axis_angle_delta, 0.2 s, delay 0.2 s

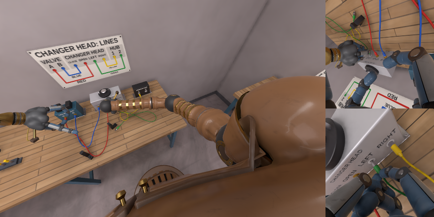R 803 104 55, 66 -1 -75, -75 0 -66, 0, tips 0 28 137, 8 4 177, 0 -24 92, -9 2 177. L 677 358 212, 26 -56 -79, -33 71 -62, 26, tips 0 23 163, 146 0 157, 0 -23 163, -146 0 158. Base. Camera 100 -28 807, 52 -26 -81, -44 -90 0

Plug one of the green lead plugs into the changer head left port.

right position: 0.1 -0.1 -0.1; rotation: 0.07 -0.97 -0.22 0.9; thumb: 0.0 0.6 -1.2; index: -1.5 -1.0 -1.0; middle: 0.0 0.2 1.1; ring: 1.4 -0.9 -0.9
left position: 0.1 0.0 -0.1; gripper: 2.6; thumb: 0.0 0.0 0.0; index: -0.1 0.0 0.1; middle: 0.0 0.0 0.0
base: 0.0 0.0 0.0
